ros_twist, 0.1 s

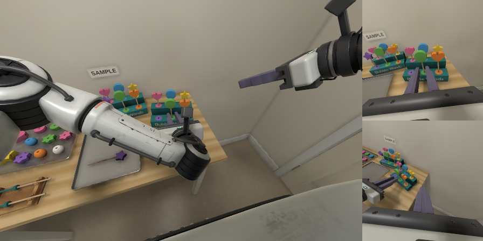R 429 -293 239, 71 28 -65, 37 -93 0, 0. L 487 -74 91, 92 -1 -40, -2 -100 -1, 20. Base. Camera 146 -20 446, 65 -17 -74, -25 -97 0

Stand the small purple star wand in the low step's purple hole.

right_twist: {linear: {x: 0.000, y: 0.000, z: 0.000}, angular: {x: 0.00, y: 0.00, z: 0.00}}
right_gripper: {position: 0.000}
left_twist: {linear: {x: -0.018, y: 0.125, z: 0.011}, angular: {x: 0.80, y: 0.55, z: -0.18}}
left_gripper: {position: 0.020}
cmd_vel: {linear: {x: 0.000, y: 0.000}, angular: {z: 0.00}}
